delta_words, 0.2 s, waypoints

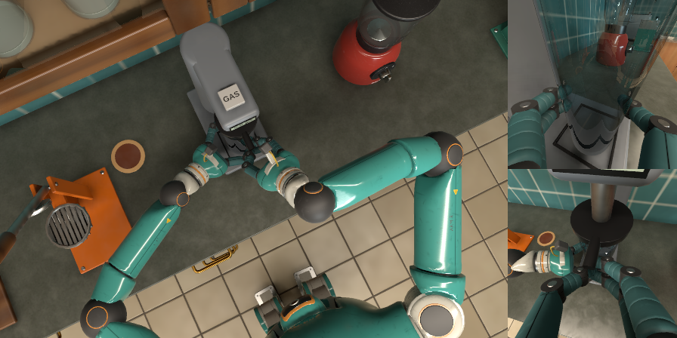R -2 904 174, -46 70 54, 76 -1 66, 0, tips 0 -3 144, 12 2 146, -12 2 146. L -36 1050 246, 63 30 72, 75 0 -66, 67, tips 0 46 146, 12 -38 147, -12 -38 147. Camera 2043, 0 99 14, 100 0 0

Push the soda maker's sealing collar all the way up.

R right 57 up 14 near 15 tipaway 0 open 117t500433504i500564503m500566503 L left 4 up 12 near 6 tipaway 0 close 15t500482498i500516498m500516498
